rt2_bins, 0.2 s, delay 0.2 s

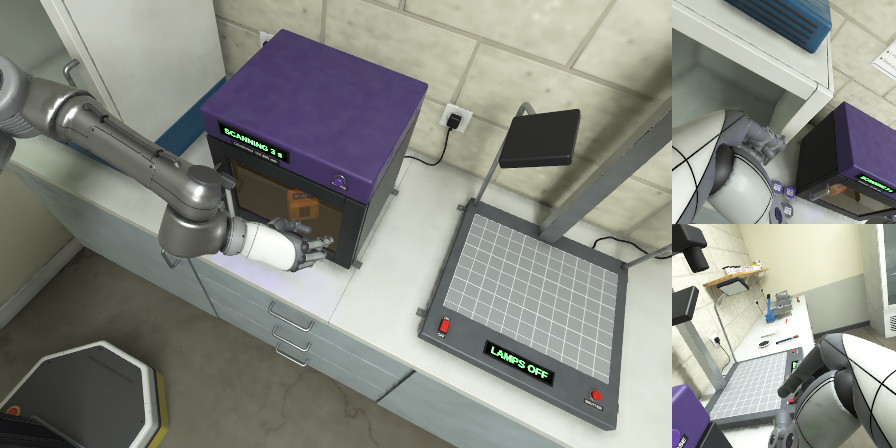R 568 -654 380, 77 -24 -59, -24 -97 8, 11, tips 18 39 119, 18 81 139, 6 50 106, -11 41 90. L 470 27 608, 12 -85 -51, -88 -33 35, 104, tips 9 10 133, 25 -112 135, 6 -113 135, -11 -113 131. Camera 222 -808 1021, 51 17 -84, 44 -89 9

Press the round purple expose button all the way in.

0 128 128 128 128 128 128 1 127 125 127 128 128 128 128 130 128 130 126 128 128 128 128 128 128 128 0 128 128 128 128 128 128 128 128 128 128 128 128
